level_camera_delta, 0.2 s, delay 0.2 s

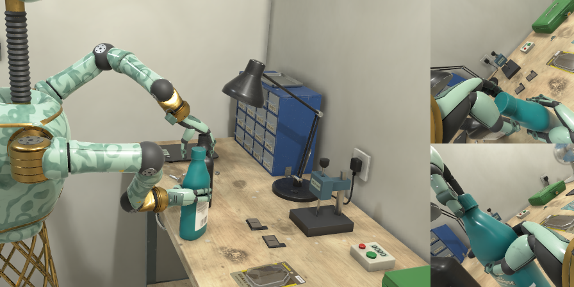R -22 589 1268, 34 18 92, 94 0 -35, 56, tips 13 7 105, 17 78 107, 3 74 106. L -21 490 1274, -1 100 1, -93 0 -38, 56, tips 13 -5 105, 18 -73 105, 3 -73 106. Camera 726, 2 34 94, 100 -6 0

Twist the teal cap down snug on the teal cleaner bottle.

R500499499500500500485t502526496i500494501m500489499 L501499500500420500500t500500500i500500500m500500500
